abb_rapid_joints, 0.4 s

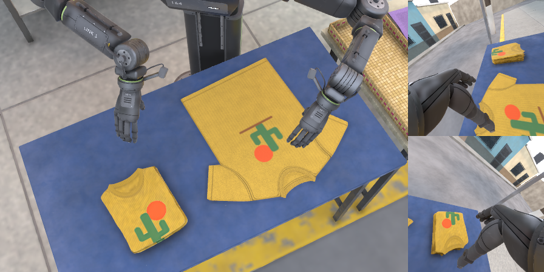R joints 120 28 -111 101 78 -67 77, 564 -66 1151, 0 0 -100, 100 0 0, 81, tips 13 -10 103, 18 89 104, 3 90 105, -11 90 102, -24 88 86. L joints -11 74 18 112 94 -64 3, 441 362 1043, -9 -30 -95, -96 29 0, 81, tips 13 10 103, 18 -89 104, 3 -90 105, -11 -90 102, -24 -88 86. Torso joints 780. Base. Camera 1095 270 2268, -42 -12 -90, -20 98 -4
T_ROB_R: MoveAbsJ [119.5,28.2,-111.4,101.1,77.8,-67.1,76.6], vmax, fine, tool0;
T_ROB_R: g_MoveTo 80.6;
T_ROB_R: Set_thumb [12.5,-10.3,103.3];
T_ROB_R: Set_index [17.8,89.0,104.3];
T_ROB_R: Set_middle [3.3,89.6,105.3];
T_ROB_R: Set_ring [-10.6,89.9,102.2];
T_ROB_R: Set_little [-23.7,87.8,85.8];
T_ROB_L: MoveAbsJ [-11.4,73.6,17.8,111.9,93.7,-63.9,3.3], vmax, fine, tool0;
T_ROB_L: g_MoveTo 80.6;
T_ROB_L: Set_thumb [12.7,10.4,103.3];
T_ROB_L: Set_index [17.7,-89.1,104.2];
T_ROB_L: Set_middle [3.4,-89.5,105.2];
T_ROB_L: Set_ring [-10.5,-90.1,102.1];
T_ROB_L: Set_little [-23.7,-87.9,85.7];
Set_torso [779.6];
Set_base [0.0,0.0,0.0];

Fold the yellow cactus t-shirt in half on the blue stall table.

T_ROB_L: MoveAbsJ [13.7,67.2,-15.8,101.5,96.1,-56.9,-12.8], vmax, fine, tool0;
Set_base [0.0,-0.2,0.0];
